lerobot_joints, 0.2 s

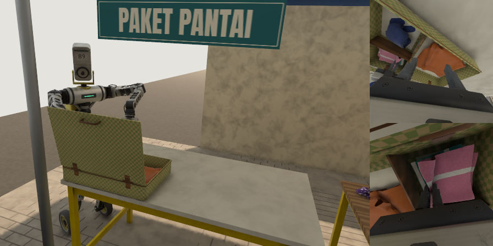R joints 85 24 -113 46 105 -69 88, 587 -249 71, 0 0 -100, -92 -39 0, 7. L joints 104 20 -112 79 -78 54 11, 565 34 211, 27 -27 -93, 70 71 0, 69. Torso joints 456. Base. Camera 1934 -964 808, -63 72 -28, 74 67 6
{"right_j1.pos": 85.4, "right_j2.pos": 24.0, "right_j3.pos": -113.5, "right_j4.pos": 46.5, "right_j5.pos": 105.0, "right_j6.pos": -69.0, "right_j7.pos": 87.7, "right_grip.pos": 6, "left_j1.pos": 103.7, "left_j2.pos": 19.9, "left_j3.pos": -112.4, "left_j4.pos": 78.8, "left_j5.pos": -77.9, "left_j6.pos": 53.9, "left_j7.pos": 11.5, "left_grip.pos": 62, "t1.pos": 455.6, "forward.pos": 0.0, "left.pos": 0.0, "turn_left.pos": 0.0}

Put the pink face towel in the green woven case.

{"right_j1.pos": 85.3, "right_j2.pos": 23.5, "right_j3.pos": -114.2, "right_j4.pos": 45.7, "right_j5.pos": 105.7, "right_j6.pos": -68.6, "right_j7.pos": 87.4, "right_grip.pos": 4, "left_j1.pos": 103.6, "left_j2.pos": 19.9, "left_j3.pos": -112.4, "left_j4.pos": 78.8, "left_j5.pos": -78.0, "left_j6.pos": 53.8, "left_j7.pos": 11.5, "left_grip.pos": 62, "t1.pos": 455.9, "forward.pos": -0.1, "left.pos": 0.0, "turn_left.pos": 0.0}
